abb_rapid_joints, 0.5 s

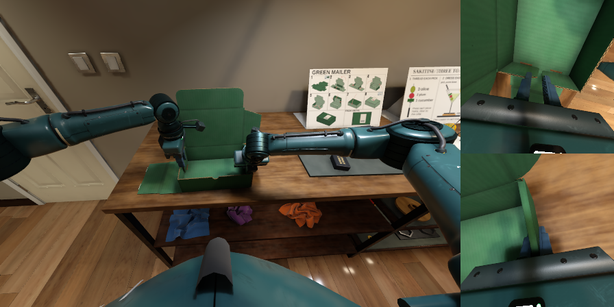R joints 85 31 -102 104 52 -70 81, 526 -98 25, 51 1 -86, 2 -100 0, 9. L joints 90 33 -93 90 86 -84 -31, 516 139 76, 10 0 -100, -100 -2 -10, 23. Torso joints 422. Base. Camera 107 -6 458, 75 -5 -66, -7 -100 0
T_ROB_R: MoveAbsJ [85.4,31.5,-101.8,103.8,52.0,-70.2,81.3], vmax, fine, tool0;
T_ROB_R: g_MoveTo 9.4;
T_ROB_L: MoveAbsJ [89.9,32.9,-92.9,90.0,85.6,-84.1,-31.3], vmax, fine, tool0;
T_ROB_L: g_MoveTo 23.0;
Set_torso [421.8];
Set_base [0.0,0.0,0.0];

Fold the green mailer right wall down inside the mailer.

T_ROB_R: MoveAbsJ [85.3,31.2,-101.5,103.2,52.6,-70.3,80.7], vmax, fine, tool0;
T_ROB_R: g_MoveTo 7.7;
T_ROB_L: MoveAbsJ [88.6,32.6,-93.7,88.7,85.8,-83.6,-32.0], vmax, fine, tool0;
T_ROB_L: g_MoveTo 26.4;
Set_torso [419.4];
Set_base [0.1,0.1,0.0];
